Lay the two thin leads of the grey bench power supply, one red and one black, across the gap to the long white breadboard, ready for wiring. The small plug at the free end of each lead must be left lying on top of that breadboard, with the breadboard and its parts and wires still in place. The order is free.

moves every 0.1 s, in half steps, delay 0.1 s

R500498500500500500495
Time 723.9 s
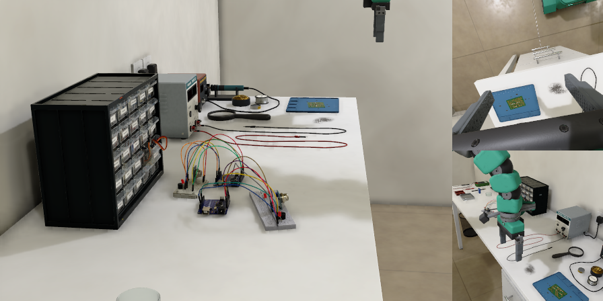C517 R605557688500600500483500401110e637457648

R491502491
R478510478500500500486
R456522458
R438532440500500500487
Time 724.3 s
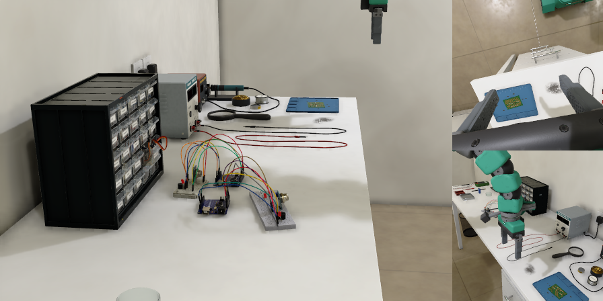C517 R602559685500600500483500401094e635458647

R423540426
R417544420500500500488
R414546417
R413546414499500502487
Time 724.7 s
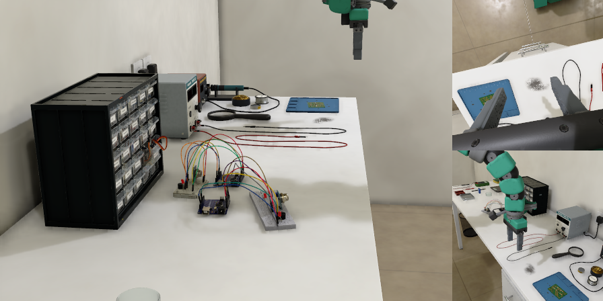C517 R585568669501600501484501401069e621463639

R413546414
R413546414499500502488
R413546416
R412546417499500502490
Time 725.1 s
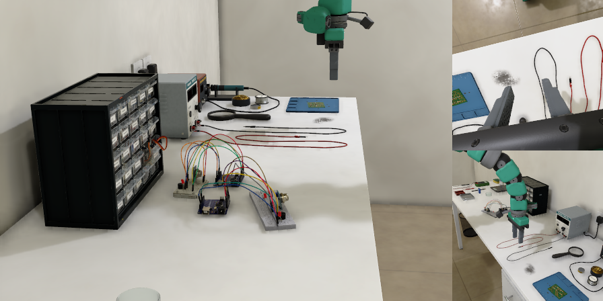C517 R567579651501600500483500401044e606471627

R416550422
R427560427499500502496
R440568441
R455574457
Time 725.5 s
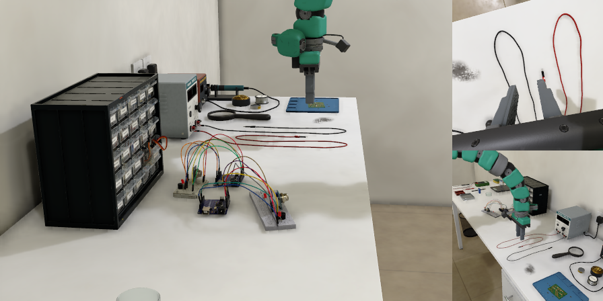C517 R548593634501600500483500401030e589487615

R474570476
R488552489
R498528499
R500508500
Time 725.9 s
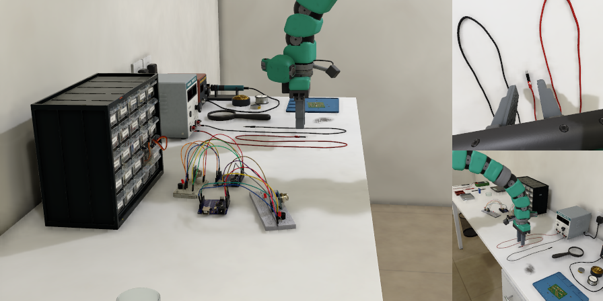C517 R545605630501600500483500401030e585496614

hold
hold
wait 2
R502496501
R502494501
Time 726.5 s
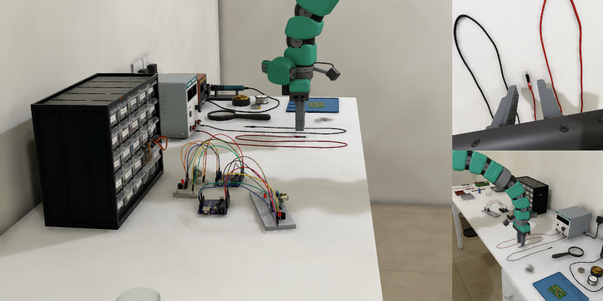C517 R544605630500600500483500401030e585497614

hold
R503496499
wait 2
R500498500500500500497
R501502498
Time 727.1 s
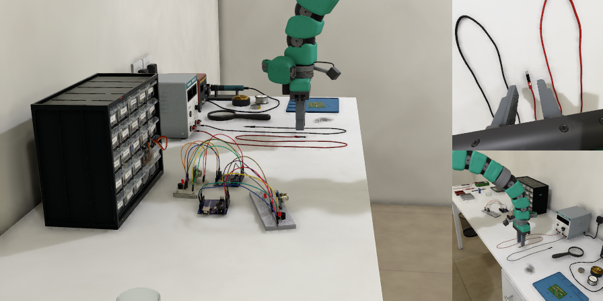C517 R545605630500600500483500401030e585497614

R501506498500498500500
R501508498500496500497
R501508498502498501494
R502506496502498501500
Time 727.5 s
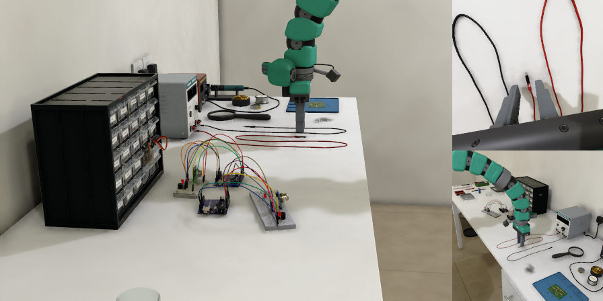C517 R545607630500600500485500401024e585498614

R502506496
R503508499500498500500
R503508499
R502508501
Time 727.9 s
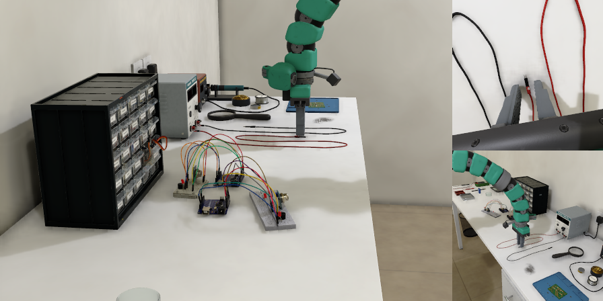C517 R545609629500600500486500401021e584500613

R500508500
R500508500
R501506498
R500498500
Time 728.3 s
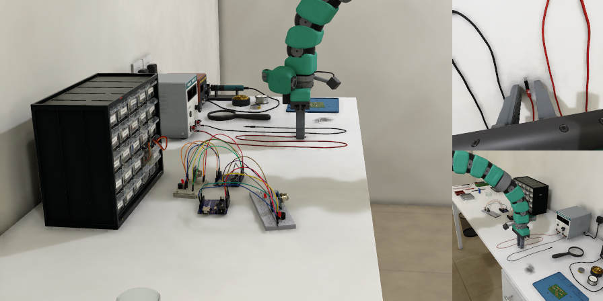C517 R545611629500600500486500401021e584501614

hold
hold
R503498499
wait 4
R502496501501500498485
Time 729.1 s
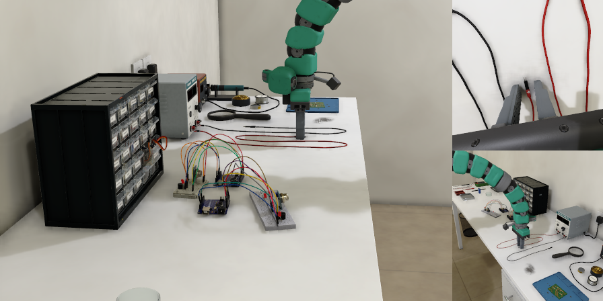C517 R545611629500600500486500401021e584501614

hold
R500496500500500500500
hold
hold
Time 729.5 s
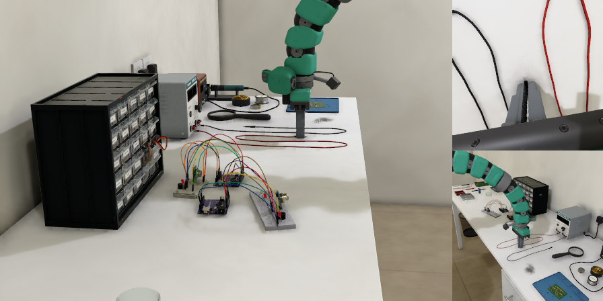C517 R545611630500600500486501401005e584501613

hold
R503474499500494500500
R502448496500486500500
R503416486500474500500
R503396472500460500500
R506386452498442499500
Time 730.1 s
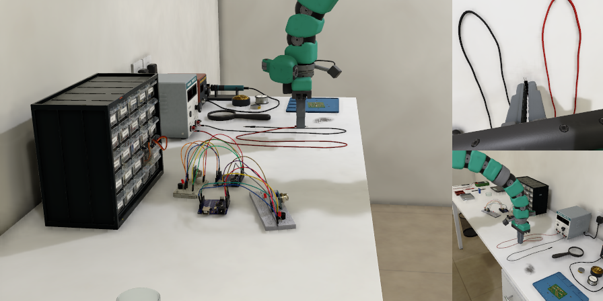C517 R545601629500600501496501400005e586493611

R506388434498430499500
R505398420498424499500
R507410411499420497500
R509426406499420497500
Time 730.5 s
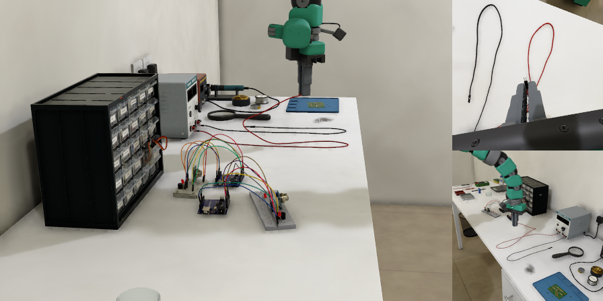C517 R546578616499600501543501410005e590474599

R506438400498420499500
R504456394498420499500
R504470390499420497500
R505486384499420497500
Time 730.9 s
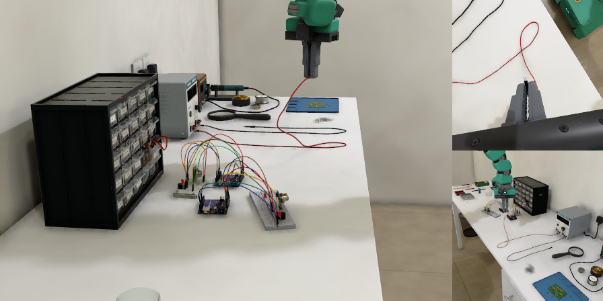C517 R547566595499600500586501449005e594462583

R502498380498420499500
R502508376498420499500
R502512376498420499500
R502516376498420499500
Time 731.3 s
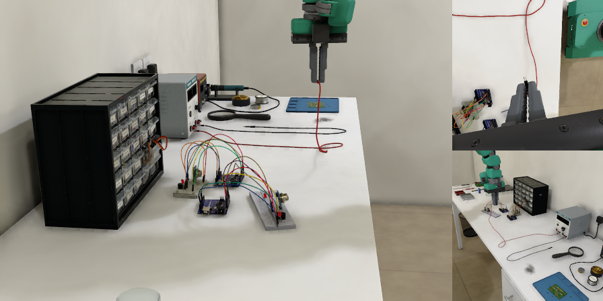C517 R547565570499600500600501505005e594460566

R501516377500420500500
R497522382500422500500
R491530388498422499500
R486540399498420499500
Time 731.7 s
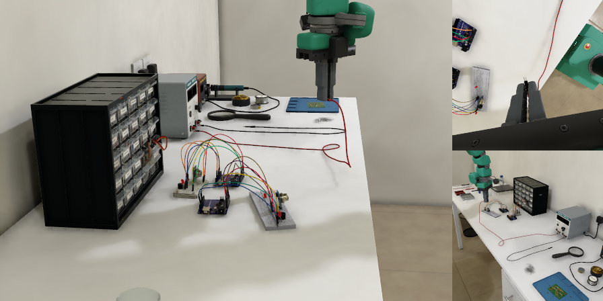C517 R547570541500600501575500566005e592466544

R480550407498420499500
R470568422497422501500
R456584435497424501500
R449588450499432502500
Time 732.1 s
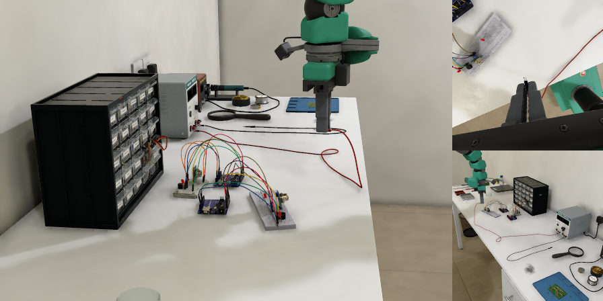C517 R542581524500600500533500595005e587476535

R438580460499446502500
R434564476499466502500
R437548488499484502500
R445532494498496504500
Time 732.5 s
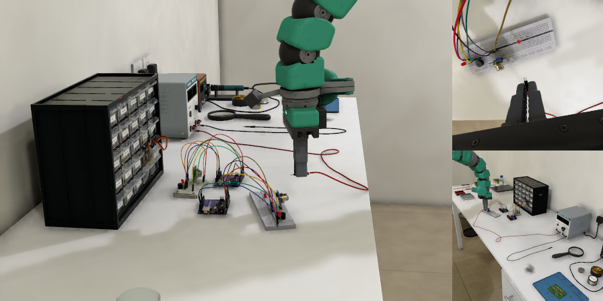C517 R530598515502600501492499600005e577497530

R458520499
R478510500
hold
hold
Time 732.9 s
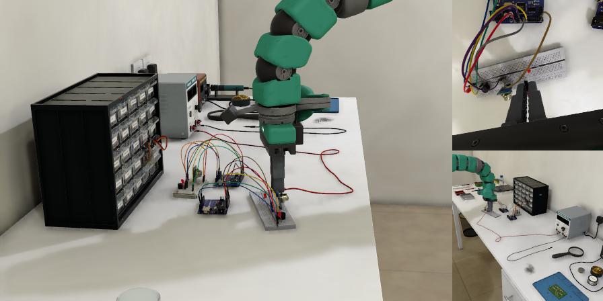C517 R521603513500600500490500599005e572509530

hold
R501498503
R501498503
R501498503
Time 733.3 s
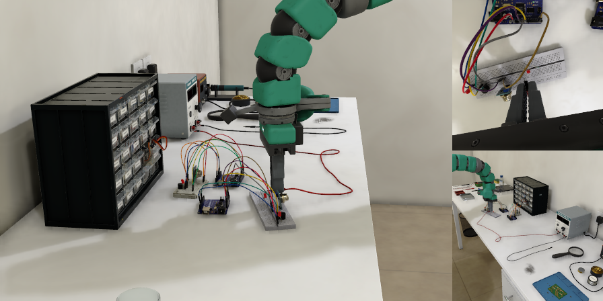C517 R521603513500600500490500600005e572509531

R499498502
hold
hold
hold
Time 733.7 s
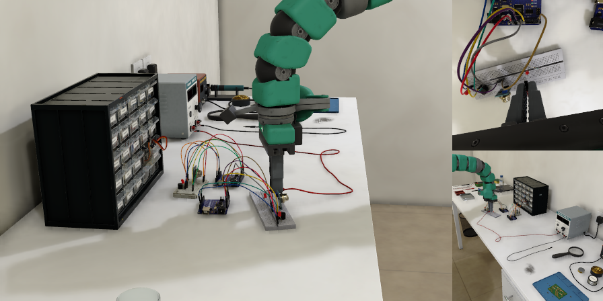C517 R521603514500600500491500600005e572509531

R498510499
R495522497
R496526498
R500518500
